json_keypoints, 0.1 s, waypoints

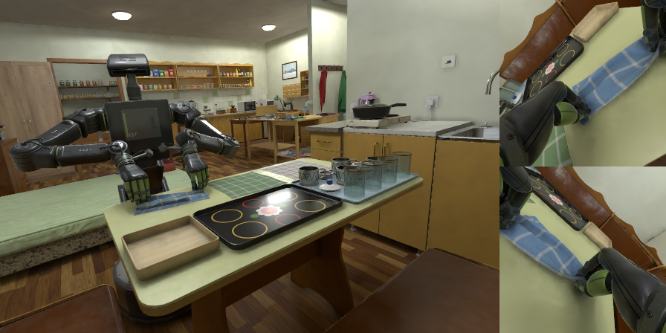R 500 -84 24, 25 4 -97, 94 21 25, 0, tips 16 39 125, 22 51 126, 4 48 125, -13 48 122, -28 50 110. L 476 109 15, 4 0 -100, -100 2 -4, 0, tips 14 -46 125, 23 -49 125, 3 -47 125, -12 -47 122, -28 -49 110. Base. Camera 1454 -180 328, -85 47 -23, 50 86 -7
{"right": {"points": [470.4, -89.3, 140.3, 491.0, -86.1, 21.7, 509.9, -81.9, 26.8], "thumb": [16.1, 38.6, 124.9], "index": [22.3, 50.9, 125.7], "middle": [4.3, 48.2, 125.2], "ring": [-12.9, 48.4, 121.6], "little": [-27.6, 50.3, 109.5]}, "left": {"points": [471.5, 108.3, 135.4, 466.3, 109.1, 15.1, 486.3, 108.7, 15.9], "thumb": [13.8, -46.1, 124.6], "index": [23.3, -49.1, 125.3], "middle": [3.3, -46.9, 125.1], "ring": [-12.4, -47.1, 122.0], "little": [-27.8, -48.8, 109.7]}, "base": [0.0, 0.0, 0.000]}

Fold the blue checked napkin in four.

{"right": {"points": [471.8, -89.6, 140.8, 487.4, -86.5, 21.0, 514.6, -80.3, 28.2], "thumb": [14.9, 33.4, 123.9], "index": [20.6, 60.9, 124.7], "middle": [4.1, 60.6, 124.9], "ring": [-12.9, 59.9, 121.6], "little": [-27.7, 60.7, 109.5]}, "left": {"points": [471.5, 108.8, 138.8, 466.3, 109.6, 18.5, 486.3, 109.1, 19.3], "thumb": [16.8, -64.2, 117.8], "index": [19.9, -39.0, 121.6], "middle": [4.7, -41.9, 123.2], "ring": [-12.4, -47.4, 121.9], "little": [-27.7, -49.2, 109.6]}, "base": [-0.2, -0.8, 0.000]}
